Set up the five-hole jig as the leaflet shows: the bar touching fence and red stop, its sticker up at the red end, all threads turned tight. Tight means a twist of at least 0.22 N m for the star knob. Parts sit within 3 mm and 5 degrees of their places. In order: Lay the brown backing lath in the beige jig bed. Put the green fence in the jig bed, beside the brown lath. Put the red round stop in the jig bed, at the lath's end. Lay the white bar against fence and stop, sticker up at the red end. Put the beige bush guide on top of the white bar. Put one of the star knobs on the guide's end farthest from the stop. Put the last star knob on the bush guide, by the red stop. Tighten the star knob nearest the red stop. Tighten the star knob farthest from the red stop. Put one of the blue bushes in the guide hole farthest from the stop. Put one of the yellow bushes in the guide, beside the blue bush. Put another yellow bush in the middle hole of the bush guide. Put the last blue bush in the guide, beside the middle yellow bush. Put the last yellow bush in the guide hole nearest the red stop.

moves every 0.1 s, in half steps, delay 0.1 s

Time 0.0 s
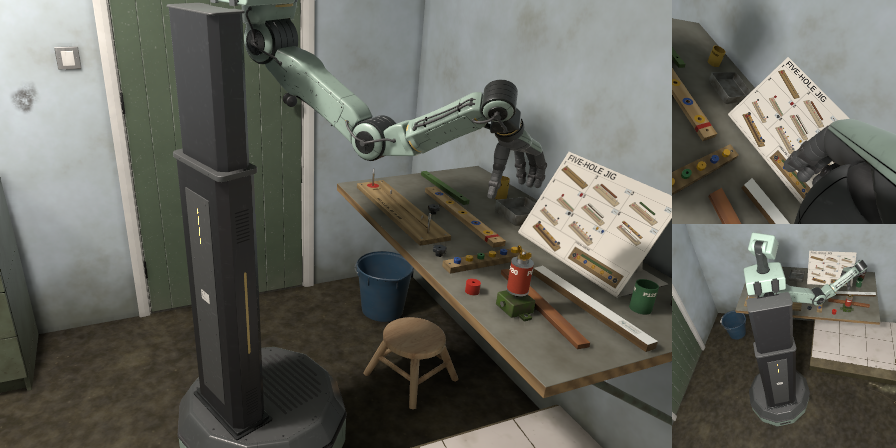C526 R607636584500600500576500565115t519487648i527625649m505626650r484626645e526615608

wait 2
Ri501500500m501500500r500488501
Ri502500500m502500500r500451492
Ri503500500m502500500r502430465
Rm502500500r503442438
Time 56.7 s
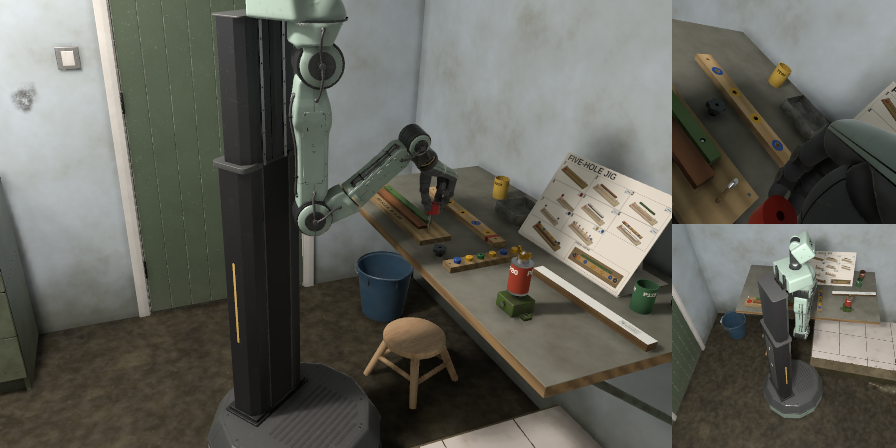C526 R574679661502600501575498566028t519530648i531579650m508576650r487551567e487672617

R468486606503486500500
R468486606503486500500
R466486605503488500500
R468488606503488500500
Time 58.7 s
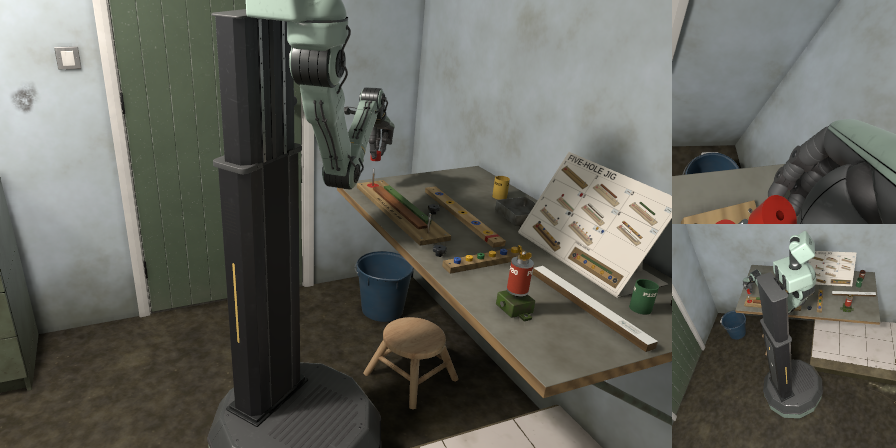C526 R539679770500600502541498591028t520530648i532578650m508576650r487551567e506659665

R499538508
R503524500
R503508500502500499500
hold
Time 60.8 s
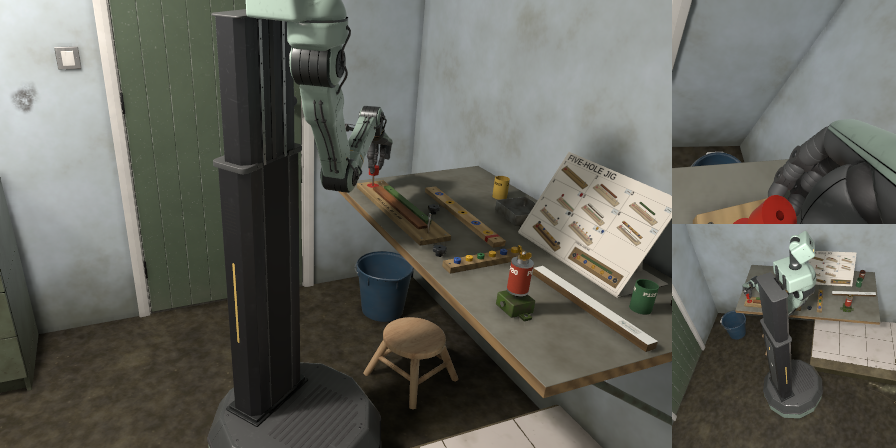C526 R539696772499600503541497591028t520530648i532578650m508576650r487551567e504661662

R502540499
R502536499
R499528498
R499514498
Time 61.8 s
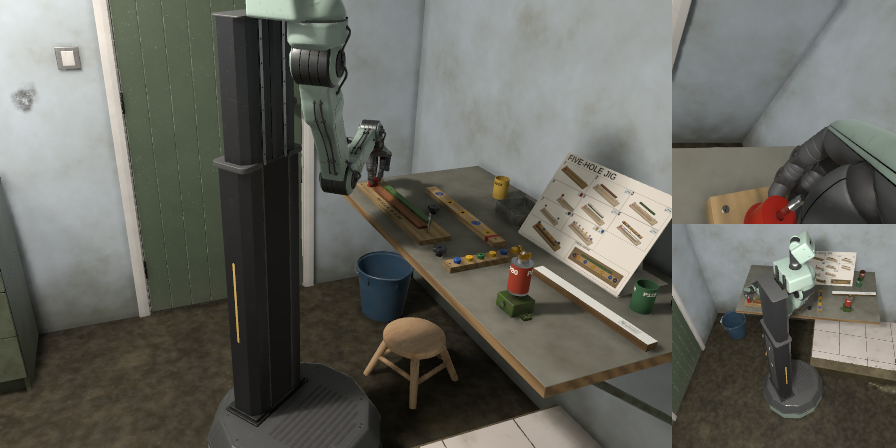C526 R539705772499600504541497591031t520528649i532580650m508577650r487551567e503662660

Rt500500499i500501500m500501500
Rm500501500
Rt500496500i500505500m500505500r500500501
Rt500493501i499509500m500513500r500498506
Rt500490501i499512500m500515500r500497508
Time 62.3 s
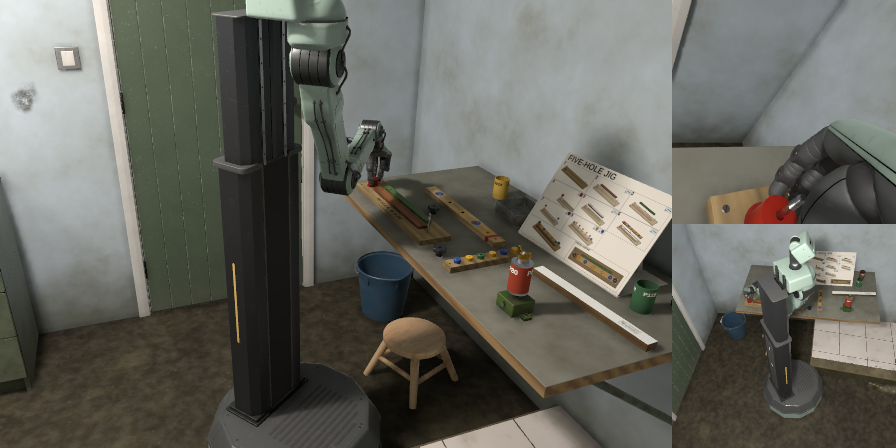C526 R539705772499600504541497591035t520527648i532582650m508579650r487551567e503662660

Rt500494500i499508500m500510500r500497508
Rt500499500i499503500m500503500r500499506
Rr500500504
hold
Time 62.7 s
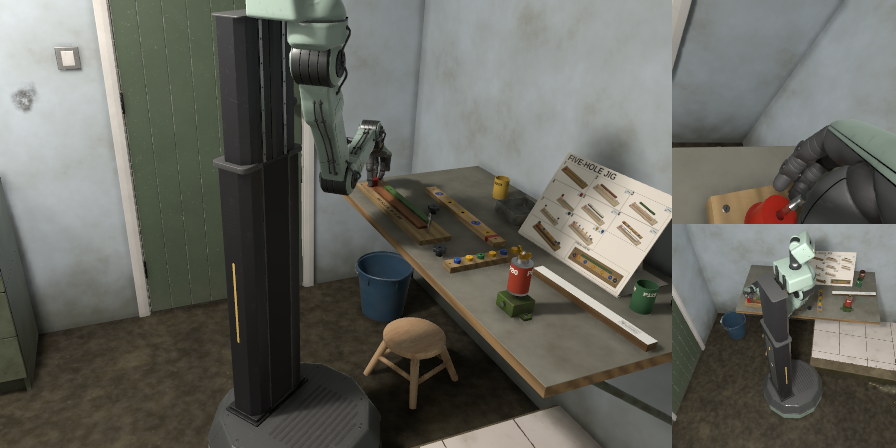C526 R539705772499600504541497591056t520518649i531593650m508593650r487548577e503662660

Rr500500502
Rr500500501
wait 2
R500482500
R500462500
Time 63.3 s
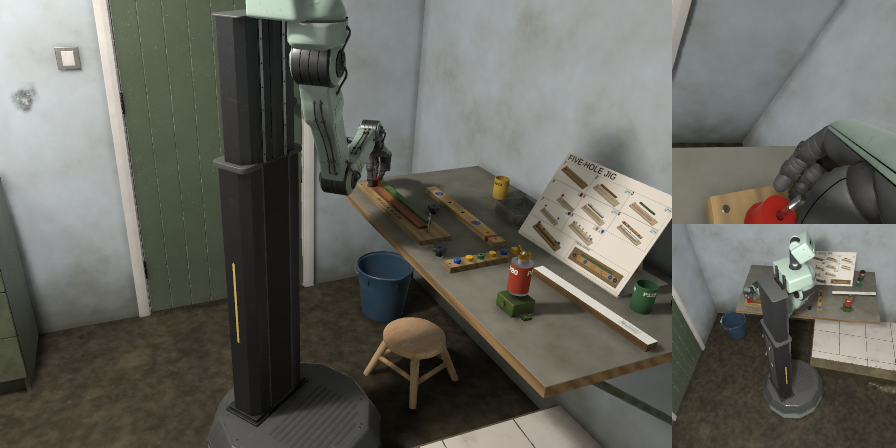C526 R539704772499600504541497591054t520520649i530593650m508593650r487548580e503662660

R500442500
R500432500t500502500i500498500m500498500
R503430497t500503500m500499500
R507434489t501513498i500493499m500494499r500501498
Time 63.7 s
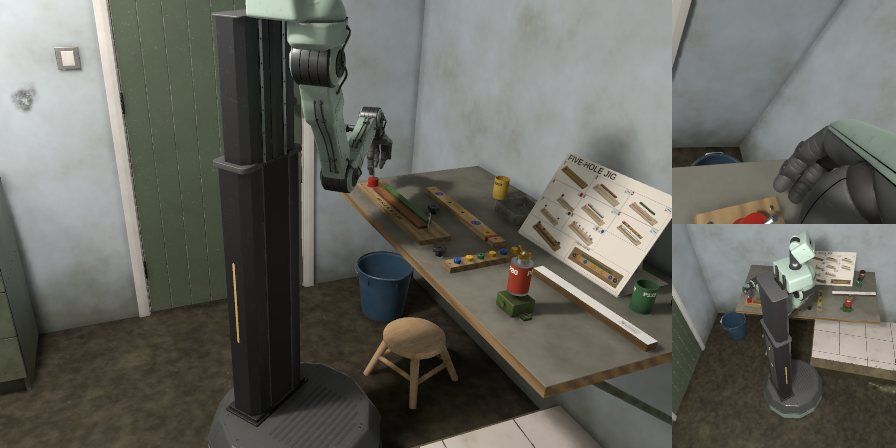C526 R539690772500600504541496591051t520521649i530591650m508591650r487548580e504660663

R519444472500502500500t500502500i500498500m500498500r500501500
R532454451500504500500t500508499i500495499m500495499r500500499
R544462431498506501500t499495501i500502501m500501501r500499501
R553468419498508501500i500502500
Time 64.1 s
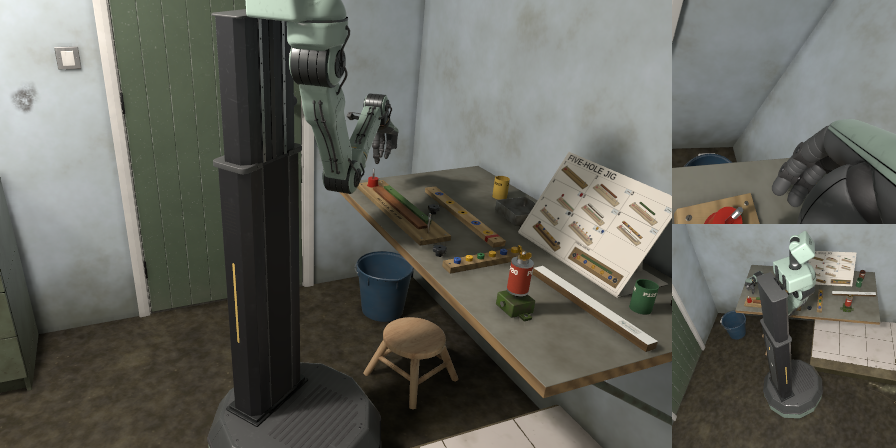C526 R544680764500600504543496590040t520528648i530587649m508587649r487549579e506661661

R556478413498508501500r500500501
R559484414499508498500m500501500
R559488411499510498500
R559490411498510501500
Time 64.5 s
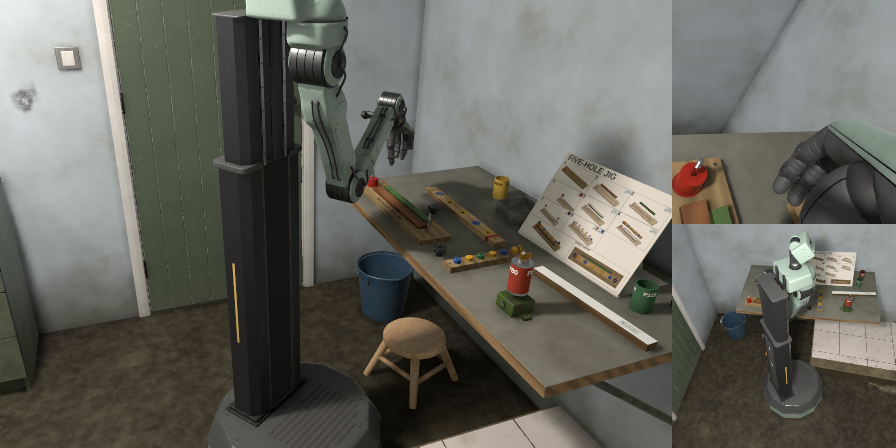C526 R558675743500600505549496587047t519523649i530589650m508589650r487548580e509665650

R559492411497508500500
R561494410497508500500
R561494410497510500500
R559496411497510500500
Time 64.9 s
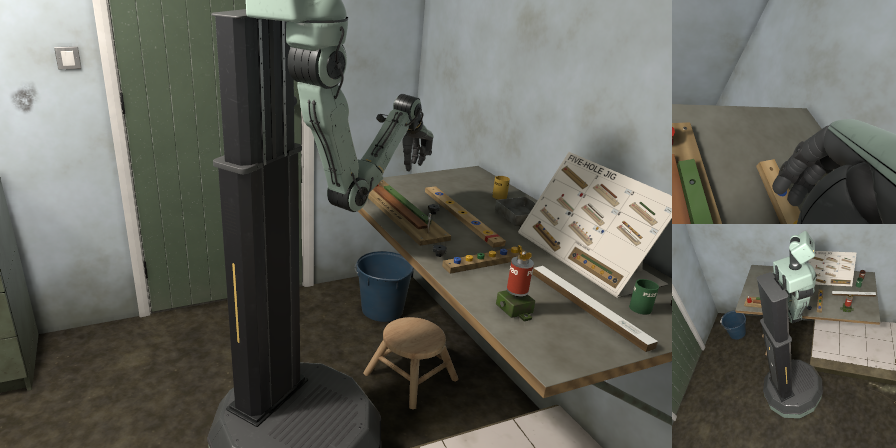C526 R571673723500600504555496583047t519523649i530589650m508589650r487548580e511667641

R559498411500510500500
R559498411500510500500
R559498411497510500500
R559500411497512500500
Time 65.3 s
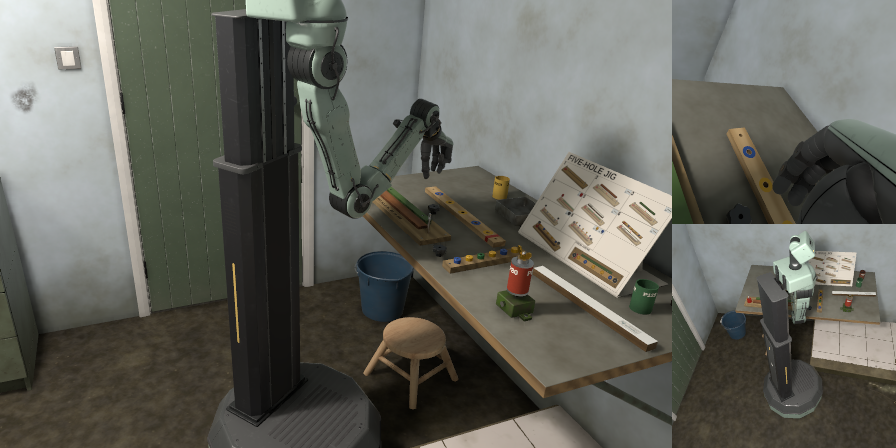C526 R583672705500600505560496580047t519523649i530589650m508589650r487548580e512668636

R559500411497512500500
R558500412499510498500
R559500411499510498500
R554502418497510500500
